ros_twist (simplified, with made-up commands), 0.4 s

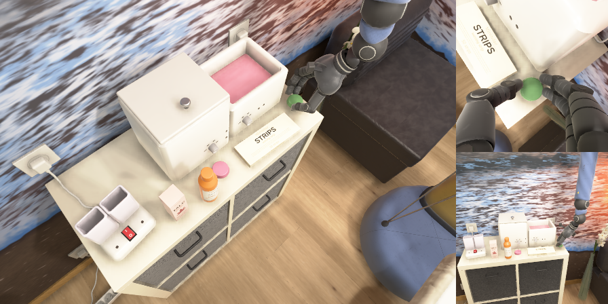R 361 -717 46, 31 -36 -88, -62 -78 10, 34, tips 0 -29 177, 15 23 177, -15 31 179. Camera 901 -437 802, -31 -33 -89, -75 66 2

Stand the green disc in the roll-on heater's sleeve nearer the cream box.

twist: {linear: {x: 0.000, y: 0.001, z: 0.099}, angular: {x: 0.00, y: 0.00, z: 0.00}}
gripper: {position: 0.020}
thumb: {thumb_x: 0.000, thumb_y: -0.005, thumb_z: -0.001}
index: {index_x: 0.000, index_y: 0.005, index_z: 0.000}
middle: {middle_x: 0.000, middle_y: 0.004, middle_z: -0.001}
